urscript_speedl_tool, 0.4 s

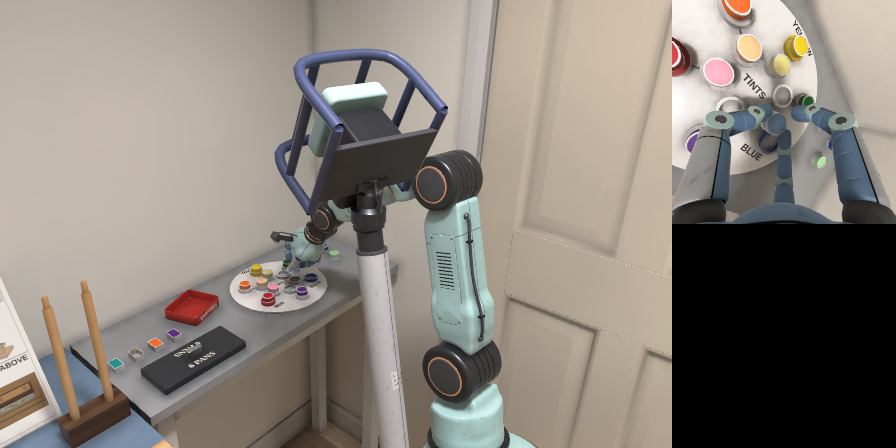R -116 724 1305, -41 79 46, 38 -31 87, 27, tips 0 -23 146, 16 9 145, -20 12 146. Base. Camera 787, 0 42 91, 100 0 0

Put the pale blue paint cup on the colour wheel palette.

speedl(in_tool([-0.012, -0.007, 0.021, 0.00, 0.00, 0.00]), a=5)
rq_move(233)
set_thumb([0.000, 0.000, 0.000])
set_index([0.000, 0.000, 0.000])
set_middle([0.000, 0.000, 0.000])
set_base([0.000, 0.000, 0.000])
